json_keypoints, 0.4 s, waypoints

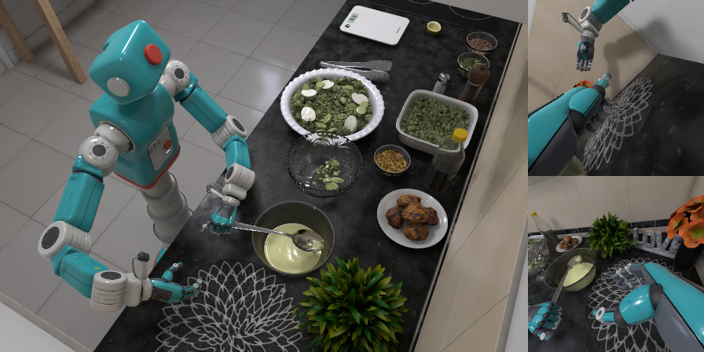R 385 -286 1100, 0 87 -50, 97 -13 -23, 41, tips 10 6 82, 14 56 82, 3 56 82, -8 56 81, -18 58 72. L 337 -142 966, 1 -57 -82, -19 81 -56, 0, tips 36 -66 51, 15 -31 37, 3 -30 35, -8 -28 32, -20 -28 31. Camera 719 -502 1936, -31 49 -82, 88 48 -4
{"right": {"points": [385.0, -389.5, 1160.6, 355.6, -281.7, 1107.3, 414.4, -289.8, 1093.5], "thumb": [9.9, 5.6, 82.0], "index": [13.8, 56.3, 82.3], "middle": [2.7, 56.4, 82.4], "ring": [-8.3, 56.2, 80.6], "little": [-17.9, 58.1, 72.3]}, "left": {"points": [335.8, -73.2, 1064.8, 335.1, -133.6, 960.7, 338.9, -149.7, 971.9], "thumb": [35.7, -66.3, 51.5], "index": [15.2, -31.3, 37.4], "middle": [3.2, -30.0, 35.3], "ring": [-8.4, -28.3, 31.5], "little": [-19.5, -27.8, 30.8]}}

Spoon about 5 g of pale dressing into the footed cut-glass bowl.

{"right": {"points": [384.8, -389.5, 1160.6, 355.3, -281.6, 1107.3, 414.5, -289.7, 1093.4], "thumb": [9.9, 5.1, 81.8], "index": [14.1, 55.5, 82.7], "ring": [-8.1, 56.1, 80.6]}, "left": {"points": [318.2, -78.7, 1067.0, 340.9, -131.7, 961.3, 342.2, -148.6, 972.0], "thumb": [35.6, -66.4, 51.4], "index": [15.4, -33.9, 36.2], "middle": [3.2, -32.7, 34.2], "ring": [-8.6, -30.9, 30.1], "little": [-19.7, -29.4, 29.6]}}
